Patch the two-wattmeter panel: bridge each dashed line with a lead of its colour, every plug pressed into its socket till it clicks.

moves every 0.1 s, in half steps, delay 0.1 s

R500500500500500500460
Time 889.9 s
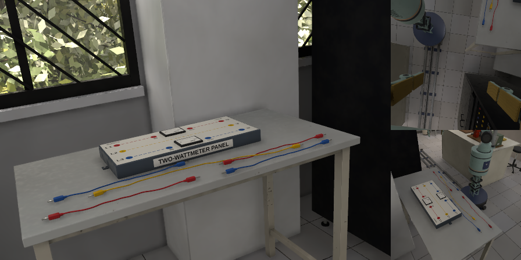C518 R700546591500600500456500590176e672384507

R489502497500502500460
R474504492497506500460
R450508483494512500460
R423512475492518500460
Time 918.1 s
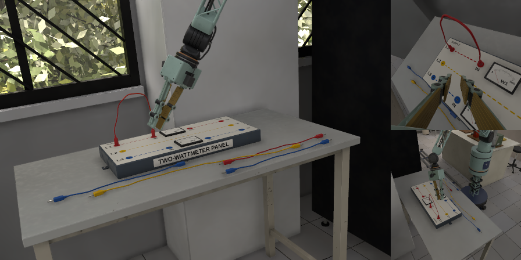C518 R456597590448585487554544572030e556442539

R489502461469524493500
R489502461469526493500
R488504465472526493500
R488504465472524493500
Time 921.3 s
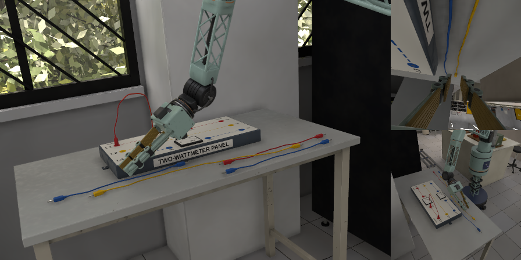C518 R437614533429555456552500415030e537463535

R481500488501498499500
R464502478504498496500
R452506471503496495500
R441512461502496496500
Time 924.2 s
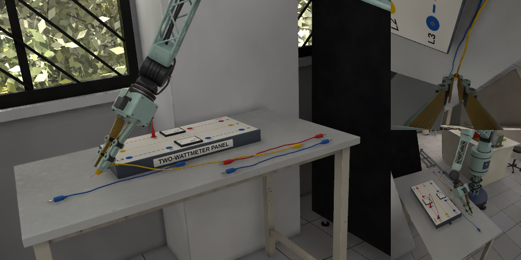C518 R418609529445575463563508423011e528454517

R502478541532488476500
R501480540534488478500
R502480541532488479500
R501484540534488478500
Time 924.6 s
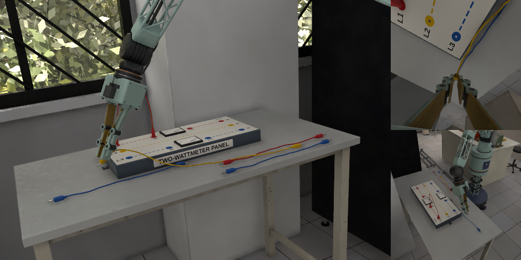C518 R418602539463590478573513433011e526450511

R502486541534488478500
R502490538534488478500
R504490537534488478500
R504492540534488478500
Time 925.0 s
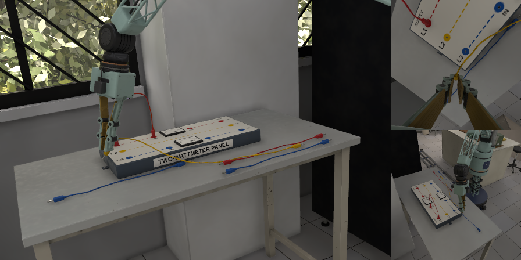C518 R419599548478597495581515443011e523450505

R504494540534488478500
R504496540534488478500
R504496540535488476500
R505498541535488476500
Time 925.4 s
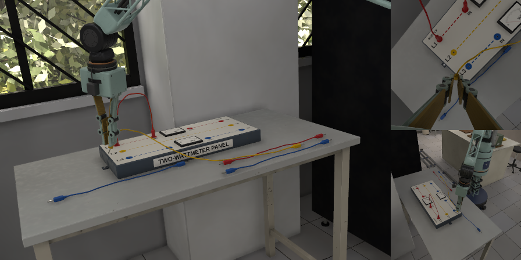C518 R419597556492599515588514455011e518454499

R505500541534486478500
R505502541534486478500
R505504541534488478500
R506510540534488478500
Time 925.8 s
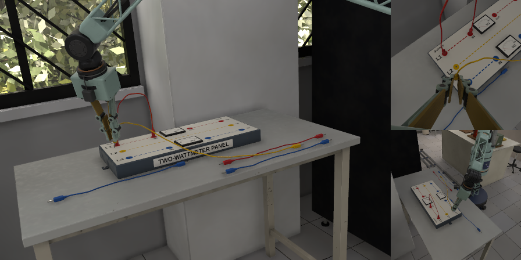C518 R420596565505593536594508466011e512461494

R507514537531488480500
R505518530525490486500
R505520520518494490500
R502520509510496493500
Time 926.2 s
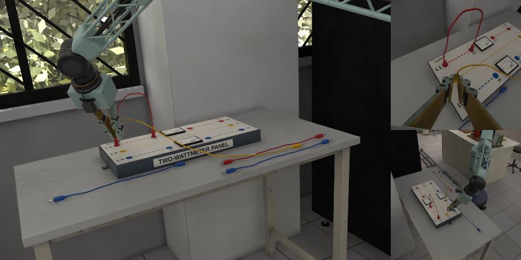C518 R421598572512584552597502474011e506470491

R500518503
R500514500
hold
hold
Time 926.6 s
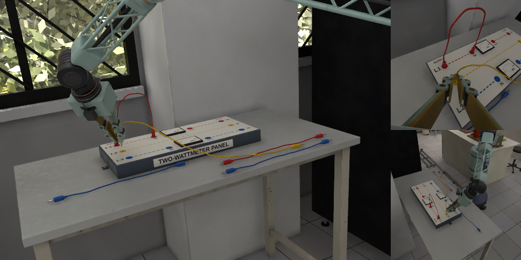C518 R422602574514580558597500476011e504474490

hold
hold
R501508499
R501516499501500499500
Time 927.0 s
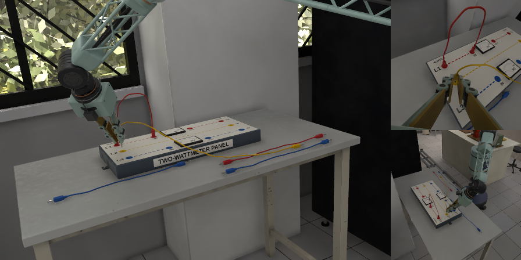C518 R422602574514580558597500476011e504474490

R501518499
R500514500
R500510500
R500514500
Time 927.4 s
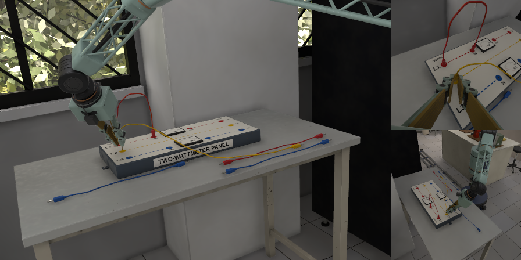C518 R422605574515580558597499476011e504476490

R501518499
R501520499
R500516500
hold
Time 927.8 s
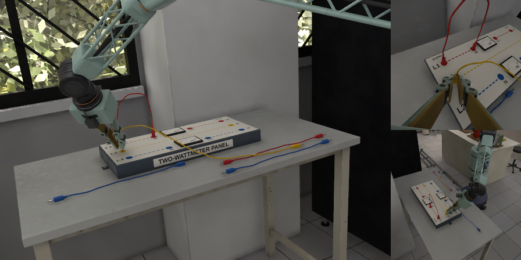C518 R422608574515580559597500476011e503478490

hold
R501516501497500503500
R503528503
R503534503496500501500
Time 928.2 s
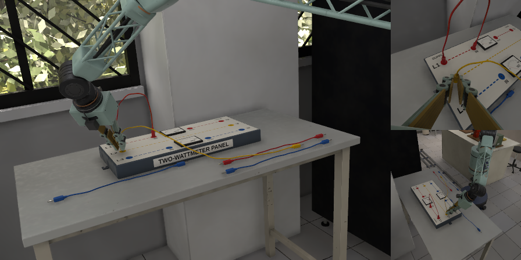C518 R422609574514580558597500476011e503478490

R501534504494500500500
R503536503
R503534503
R501524501496500501500
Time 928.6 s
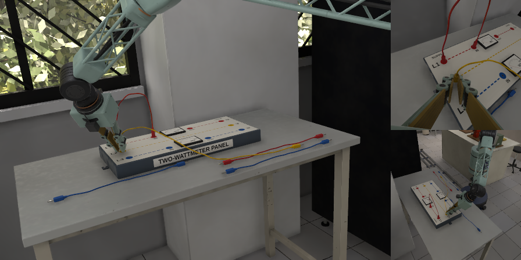C518 R422610574514580558597500476011e502480490

R501514501497500500500
R501506501
R501500501499500499500
R500498500
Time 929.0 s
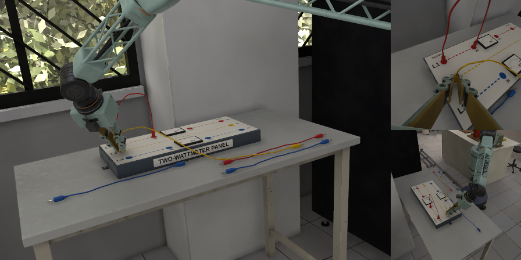C518 R422610574514580559597500476011e503479490

hold
R501498499
hold
R501498499500500500518
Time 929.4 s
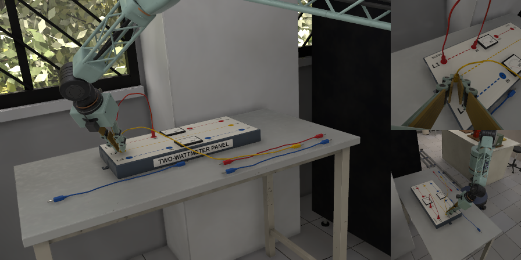C518 R422610574515580558597500476011e503479490

hold
hold
hold
hold
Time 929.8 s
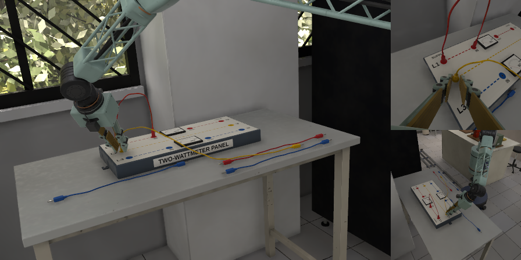C518 R422610574514580558597500476030e503478490

hold
hold
hold
R500490492
R502476482499498499500
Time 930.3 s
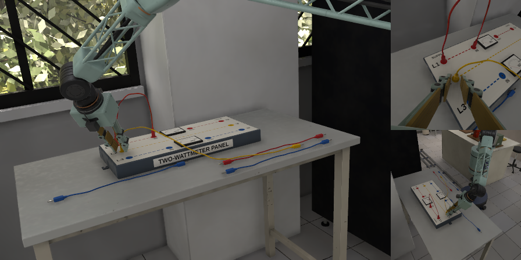C518 R422610574515580558597500476029e503479490

R517460468495494494500
R537454461489488488500
R559456463484482482500
R572464470480478478500
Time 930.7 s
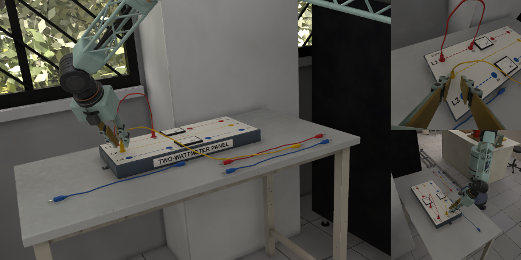C518 R426603568515581557598495481030e505469487

R580478479479478476500
R583486485479478476500
R581492489477478475500
R578494491479476473500
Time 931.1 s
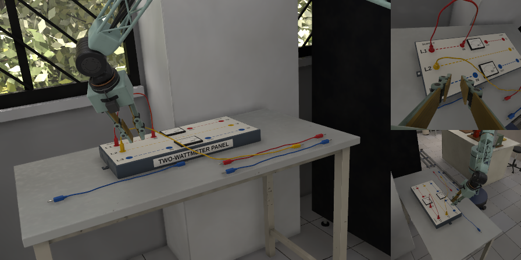C518 R439598563517585550598482498030e514453488

R575496494479478473500
R577498496479478473500
R577500498477478475500
R577500498477478475500
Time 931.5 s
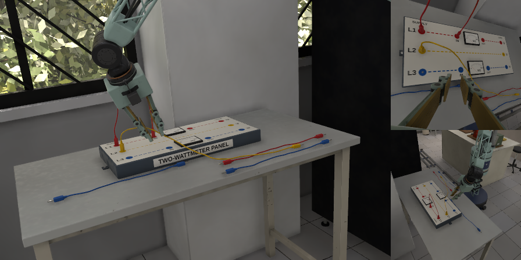C518 R458596561524588541591465522029e520445491

R574502501479476473500
R571504501479476473500
R569504502480478475500
R571506504480478475500
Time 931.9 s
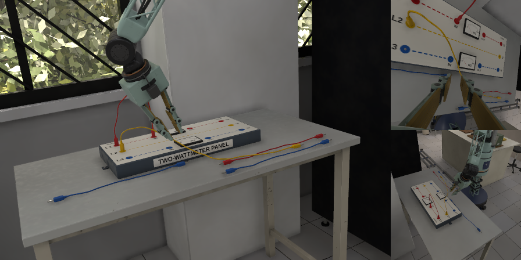C518 R473597561532589533578455544029e524441496

R568506504480476475500
R568506504480476475500
R569506505480476475500
R566508505480476475500
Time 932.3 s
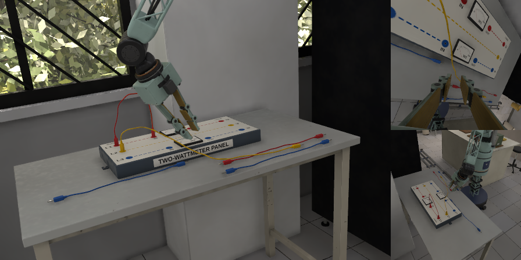C518 R488598561541587528560451563030e527441500

R563506505480476475500
R565508506481476476500
R566508508481476476500
R566508508483476475500
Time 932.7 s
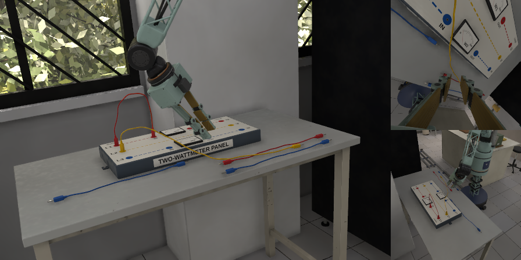C518 R502599563551583524539453580030e528442504

R563510508483476475500
R563510508481476476500
R566510508481476476500
R566512508483476475500
